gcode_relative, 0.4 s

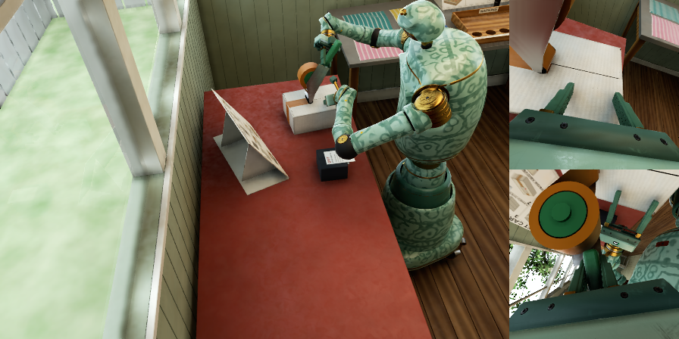R 447 -191 288, 2 90 -44, -78 -26 -57, 22. L 410 -154 120, 23 -73 -64, -95 -31 0, 72. Base. Camera 398 1533 1353, 18 -70 -70, -98 -14 -11

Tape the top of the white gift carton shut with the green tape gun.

T1 G91 G1 X-18.0 Y-6.6 Z-1.7 A0.6 B-0.5 C-0.1 S11.8
T2 G91 G1 X-0.3 Y-0.4 Z-1.5
